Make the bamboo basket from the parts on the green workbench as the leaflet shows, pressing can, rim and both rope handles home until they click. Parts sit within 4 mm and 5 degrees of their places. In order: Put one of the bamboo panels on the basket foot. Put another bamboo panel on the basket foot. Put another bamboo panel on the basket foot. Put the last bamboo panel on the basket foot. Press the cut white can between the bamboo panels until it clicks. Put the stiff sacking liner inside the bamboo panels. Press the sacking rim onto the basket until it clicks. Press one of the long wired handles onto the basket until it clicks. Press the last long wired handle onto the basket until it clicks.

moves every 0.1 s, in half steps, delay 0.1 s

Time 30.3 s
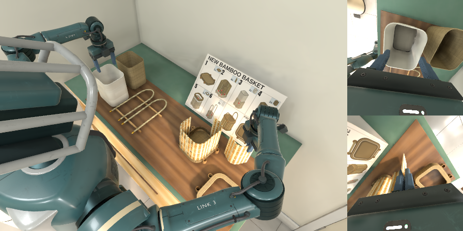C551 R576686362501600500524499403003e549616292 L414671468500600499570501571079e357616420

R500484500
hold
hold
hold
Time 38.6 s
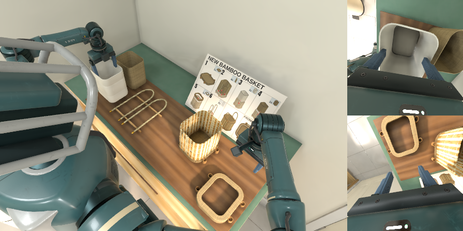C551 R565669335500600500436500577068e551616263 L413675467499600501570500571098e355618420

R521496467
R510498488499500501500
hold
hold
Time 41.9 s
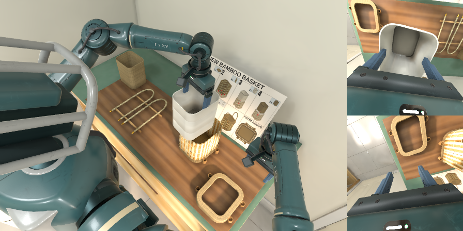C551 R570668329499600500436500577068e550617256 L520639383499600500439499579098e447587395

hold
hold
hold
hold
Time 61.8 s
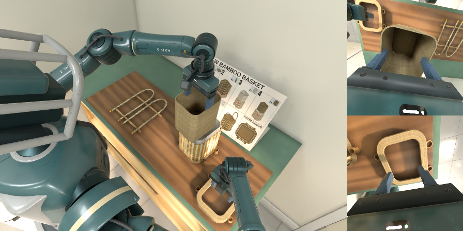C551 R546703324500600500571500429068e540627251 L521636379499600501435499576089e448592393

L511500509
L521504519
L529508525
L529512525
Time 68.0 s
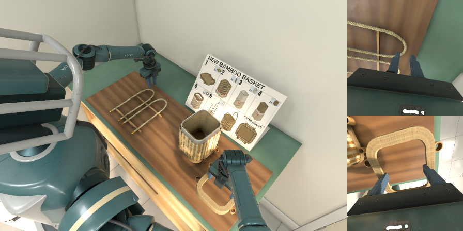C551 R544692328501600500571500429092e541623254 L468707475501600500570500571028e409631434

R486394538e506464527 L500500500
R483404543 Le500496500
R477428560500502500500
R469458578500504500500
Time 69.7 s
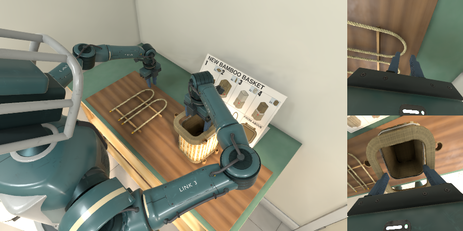C551 R523669381502600502565500424092e538613307 L468707475501600500570500571028e409630434

R511502509
R524506516500502500500
R525514518
R519518515
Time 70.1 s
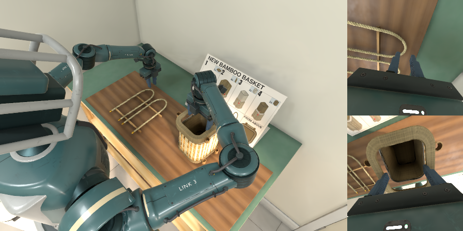C551 R526670384502600502565500424092e538614308 L468707475501600500570500571028e409630434

R511516509
R503512503
R500516500
R500522500
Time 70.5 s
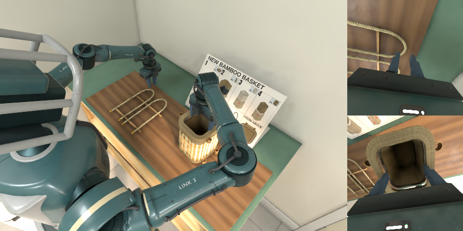C551 R528673385502600502565500424092e537616309 L468707475501600500570500571028e409630434

R500524500
R500524500
R500518500
R500512500
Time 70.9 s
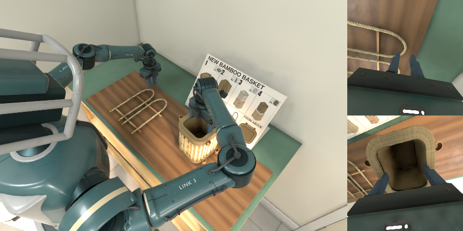C551 R528679385502600502565500424092e538618310 L468707475501600500570500571028e409630434

hold
hold
hold
hold
R500502500500500500490
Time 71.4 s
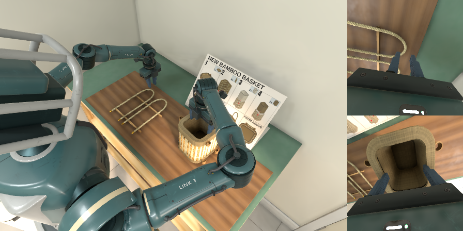C551 R528679385502600502565500424092e538619310 L468707475501600500570500571028e409630434

R500502500500500500490
R500502500500500500490
hold
hold
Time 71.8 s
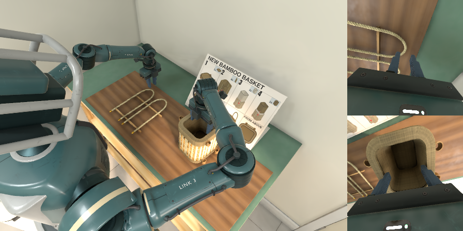C551 R528680385502600501565500424080e538619310 L468707475501600500570500571028e409631434

R500492500
R500486500
R500482500
R500482500
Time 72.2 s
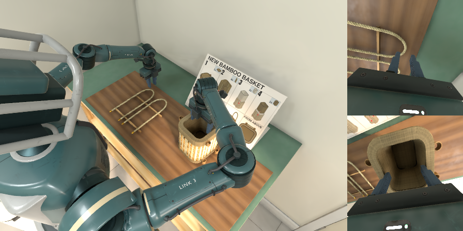C551 R528678385502600502565500424080e538618310 L468707475501600500570500571028e409630434

hold
R500496500500500500530
hold
hold
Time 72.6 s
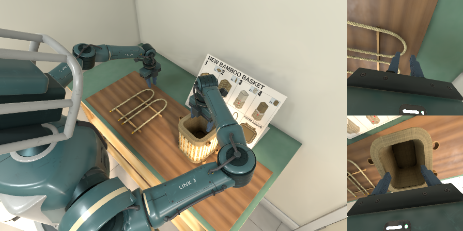C551 R528676385502600502565500424086e538617310 L468707475501600500570500571028e409630434

hold
hold
hold
hold
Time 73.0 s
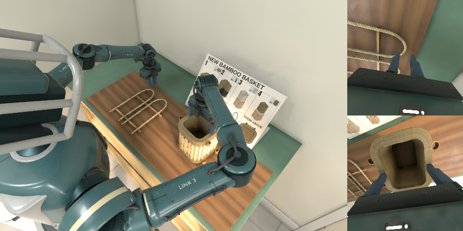C551 R528676385502600502565500424110e538617310 L468707475501600500570500571028e409630434

R500504500
R500508500
R500516500
R500520500e500502500
R500528500
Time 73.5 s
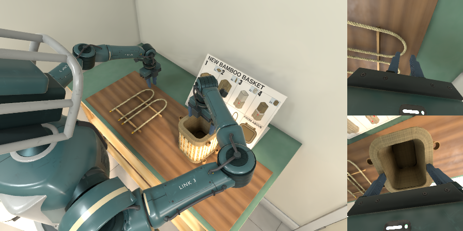C551 R528677385502600502565500424110e538618310 L468706475501600500570500571028e409630434

R500538500
R500540500
R501544499
hold
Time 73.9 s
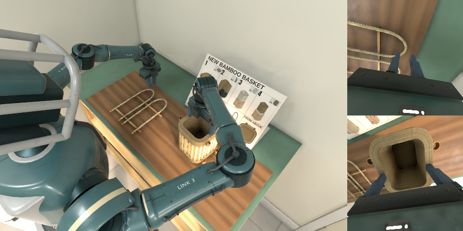C551 R528677385502600502565500424110e537617310 L468706475501600500570499571028e409630434

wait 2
R500538500
R500530500
R501516499
R501502499
R500494500
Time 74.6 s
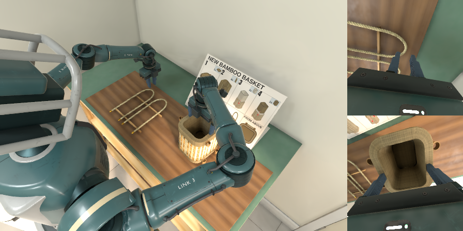C551 R528677385502600501565500424110e537617310 L468707475501600500570500571028e409631434

R500488500
hold
R500496500
R501500501500500500470
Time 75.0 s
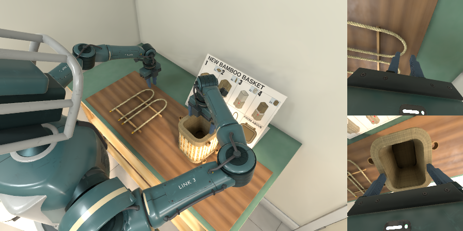C551 R528675385502600502565500424110e537616310 L468706475501600500570500571028e409630434

hold
hold
hold
hold
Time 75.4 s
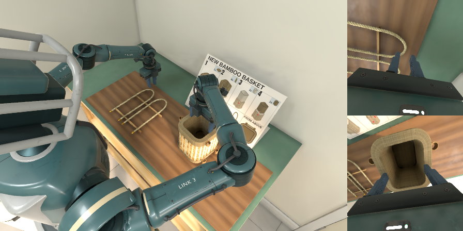C551 R528675385502600502565500424091e537616310 L468706475501600500570500571028e409630434

hold
R499502499
R499508499
R500514500
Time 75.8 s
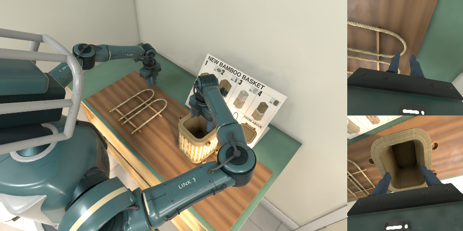C551 R528676385502600502565500424080e537616310 L468706475501600500570500571028e409630434

R501518501
R500516500
R500510500
R501504499500500500513
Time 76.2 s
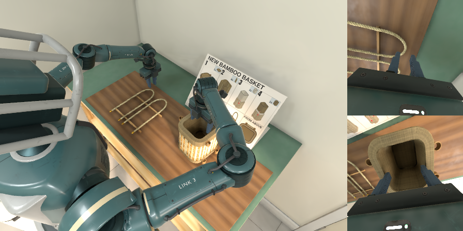C551 R528679385502600502565500424080e538618310 L468707475501600500570500571028e409630434

hold
R500502500
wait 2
R500496500
R500490500
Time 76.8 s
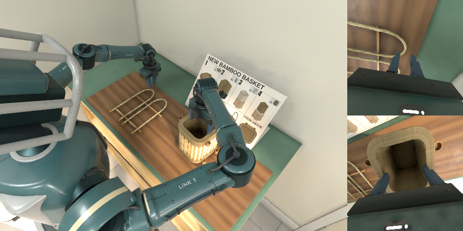C551 R528679385502600502565500424088e538618310 L468707475501600500570500571028e409630434

R500484500
R500480500
R500486500
hold
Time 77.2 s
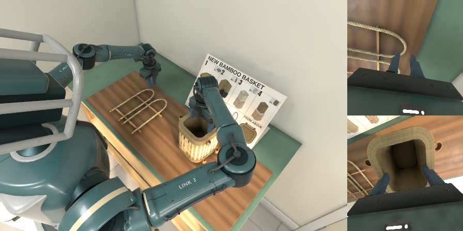C551 R528677385502600501565500424088e537617310 L468707475501600500570500571028e409630434

hold
R500496500
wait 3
R500504500501500499490
R500510500501500499490 L499502501
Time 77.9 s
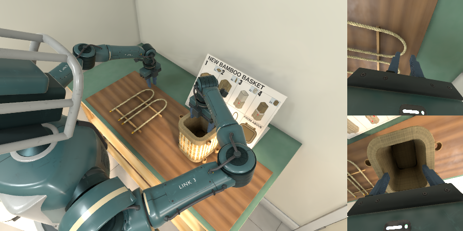C551 R528677385502600502565500424082e538617309 L468707475501600500570500571028e409630434

R500514500500500500490 L496514501
R500516500499500501495 L494530503
L493552504
R499504499500500500508 L496564504501498501500
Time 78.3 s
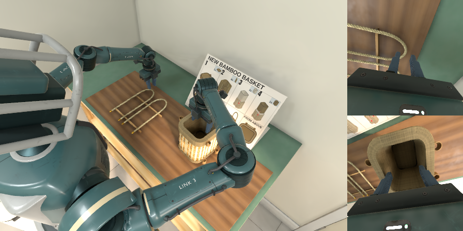C551 R528679385502600502565500424073e538618310 L467711476501600500570500571028e409632434

L496556501
R500500500500500500493 L500534500500500500473
R500490500 L500514500
R503478497
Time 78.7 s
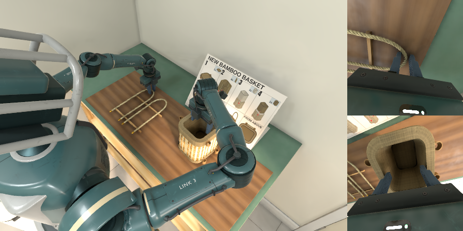C551 R528679385502600502565500424073e538618310 L467721476500600500570500572018e412639432

R515466481500496500500
R531462460500490500500
R552470435500484500500
R568484414500478500500 L500498500
